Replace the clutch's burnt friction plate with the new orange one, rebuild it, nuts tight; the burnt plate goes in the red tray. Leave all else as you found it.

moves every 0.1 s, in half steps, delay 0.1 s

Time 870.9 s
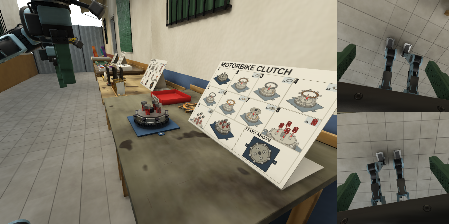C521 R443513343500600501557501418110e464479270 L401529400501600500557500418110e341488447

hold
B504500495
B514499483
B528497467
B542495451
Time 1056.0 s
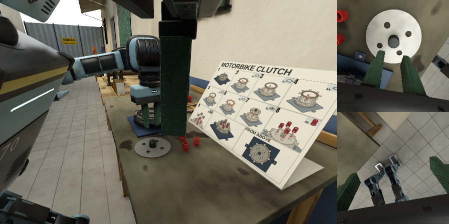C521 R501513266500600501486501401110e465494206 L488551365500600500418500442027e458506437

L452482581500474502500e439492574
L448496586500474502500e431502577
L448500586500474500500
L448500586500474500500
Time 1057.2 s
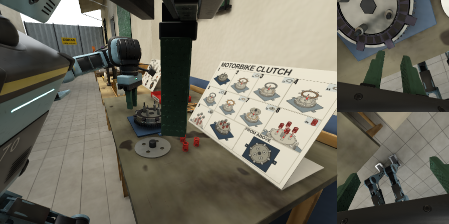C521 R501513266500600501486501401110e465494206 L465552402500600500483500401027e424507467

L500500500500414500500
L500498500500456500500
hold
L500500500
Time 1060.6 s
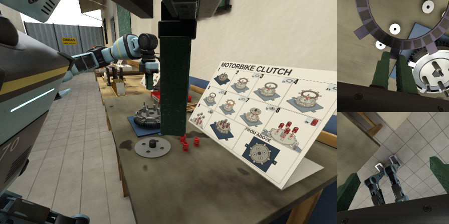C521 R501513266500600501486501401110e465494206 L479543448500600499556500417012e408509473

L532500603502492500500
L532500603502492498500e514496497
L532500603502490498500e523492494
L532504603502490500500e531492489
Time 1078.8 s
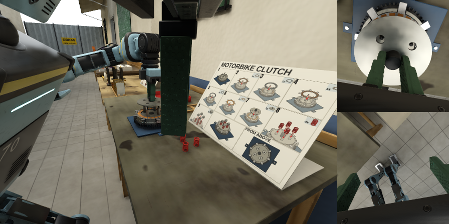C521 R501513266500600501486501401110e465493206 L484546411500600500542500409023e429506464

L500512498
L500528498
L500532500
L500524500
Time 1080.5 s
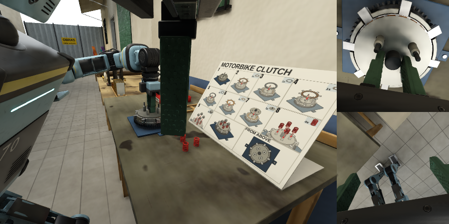C521 R501513266500600501486501401110e465493206 L484559410500600500542500409034e429511465

hold
L500490500500498500500
L500472500500496500500
L506452495500488500500e505474493
L513436487500476500497e515466486
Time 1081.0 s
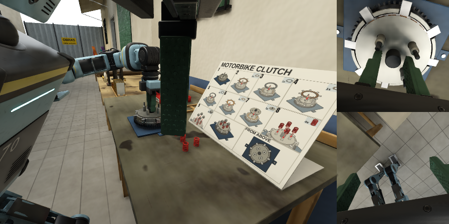C521 R501513266500600501486501401110e465493206 L484556410500600500543500410035e429510465

L529444471500468500500e535468472
L549472449500466500500e556478458
L564492435500466500500e569482445
L567500431500466500500e570484437
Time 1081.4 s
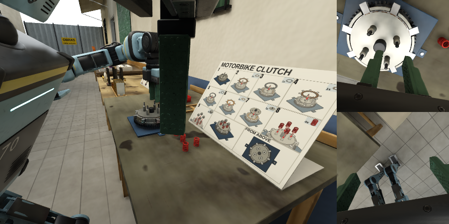C521 R500513266501600501486501401110e465493206 L490545404500600500561500421032e437504459

L568504433500466500500
L566514433500468498500
L555530444502468498500
L536548462502466500500
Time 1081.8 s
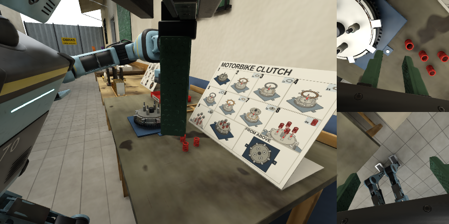C521 R501513266500600501486501401110e465494206 L504547390500600500579500439032e451502445

L520554480500466498500
L507544493500466498500
L502530500500474498500
hold
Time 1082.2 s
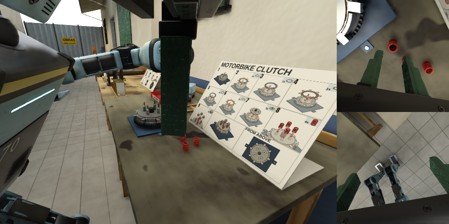C521 R501513266500600501486501401110e465494206 L510557384500600500592500461032e456506440

hold
L500500500500500500500
hold
L500508500
L498524500
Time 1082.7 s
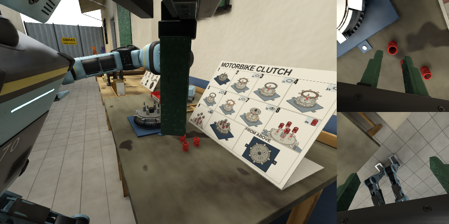C521 R501513266500600501486501401110e465494206 L510558384500600500594500466032e456507440

L498538500e500510502
L500544500
L500540500
L498532500
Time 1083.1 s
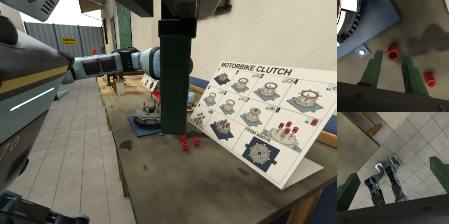C521 R501513266501600501486501401110e465493206 L510565384500600500594500466032e456509441

L500516500
L500508500
hold
hold
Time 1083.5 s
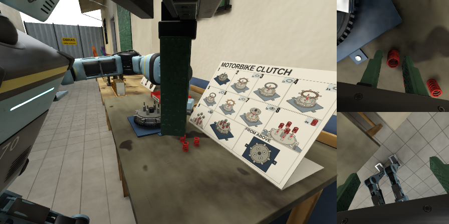C521 R501513266500600501486501401110e465493206 L510570384500600500594500466032e457512441

L500500500500500500476
hold
hold
hold
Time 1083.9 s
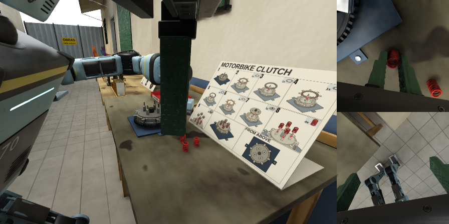C521 R501513266500600501486501401110e465493206 L510570384500600500594500466019e457512441

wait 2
L500482500
L500460500
L500436500
L500420500
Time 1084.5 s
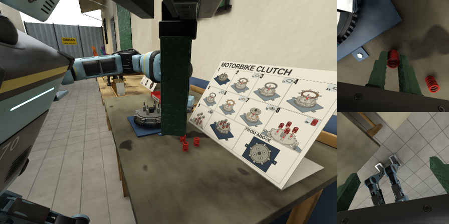C521 R501513266500600501486501401110e465493206 L510566384500600500594500466018e456510441

L498408504e494456497
L491410515e486452503
L476428539e469462527
L460452560
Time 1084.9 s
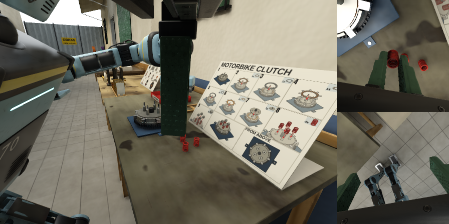C521 R501513266500600501486501401110e465493206 L509548385500600500594500466018e455501441

L449476575
L446494580
L446500582
L448500580
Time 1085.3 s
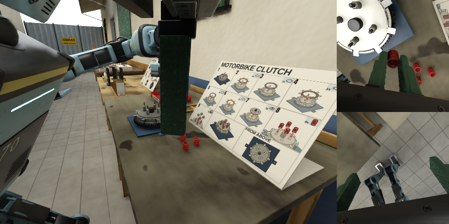C521 R501513266500600501486501401110e465493206 L499541400501600500594499466018e443500453

L451502573498500502500
L458506562e440510540
L474516539
L490522517
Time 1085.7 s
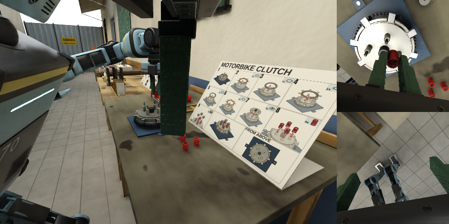C521 R501513266500600501486501401110e465494206 L488542416500600500594500466018e429503464

L496518504
hold
hold
hold
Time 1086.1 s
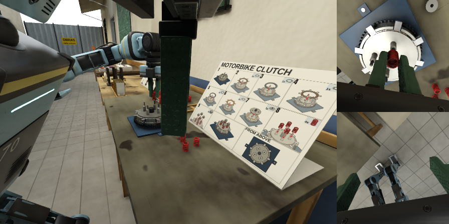C521 R501513266500600501486501401110e465493206 L486545418500600500594500465018e426504465

L502512500
L504528500
L502542500
L500548500
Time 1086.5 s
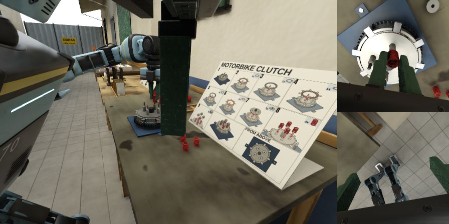C521 R501513266500600501486501401110e465493206 L487549418500600500594500466018e427506466

L498540500
L498526500
L500512500
hold
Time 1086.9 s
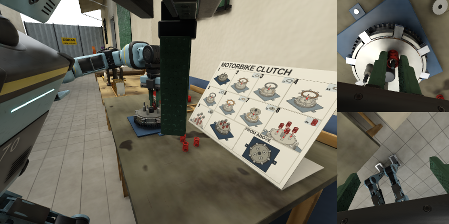C521 R501513266500600501486501401110e465493206 L487556418500600500594500466018e426509466

hold
hold
L500502500500500500513
hold
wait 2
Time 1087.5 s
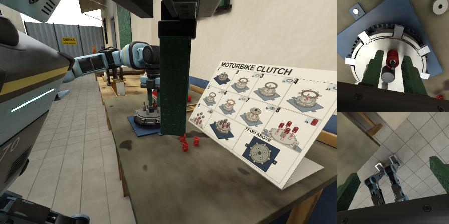C521 R501513266500600501486501401110e465493206 L487556418500600500594500466031e426510466

L500496500
L500480500
L504460496e505476493
L514450479
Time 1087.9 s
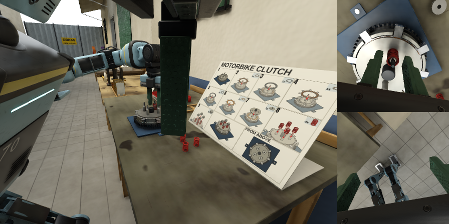C521 R501513266500600501486501401110e465494206 L487554418500600500594500466031e426509466

L526452459
L540472438
L548488421
L552500414
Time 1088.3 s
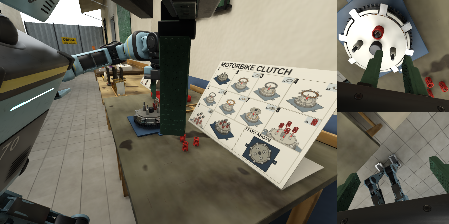C521 R501513266500600500486501401110e465493206 L493545408500600500594500466031e434503461

L552500414e568484435
L552500414
L552500414
L552508414
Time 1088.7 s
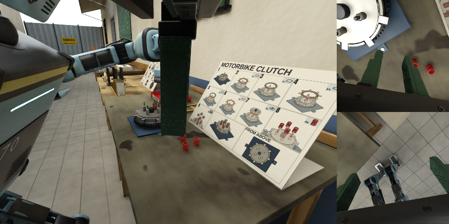C521 R501513266500600500486501401110e465493206 L505545389499600500594501466031e450501447

L550516421
L538538438
L524556459e523518466
L512554481500500498500e513520485
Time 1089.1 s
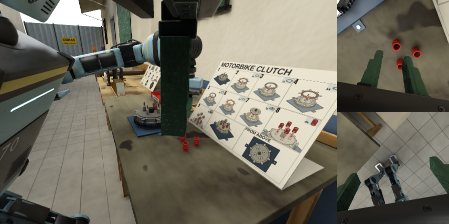C521 R501513266500600501486501401110e465493206 L514551374499600500594501466031e461503432

L503538494e506518497
L500520500
L500508502
hold
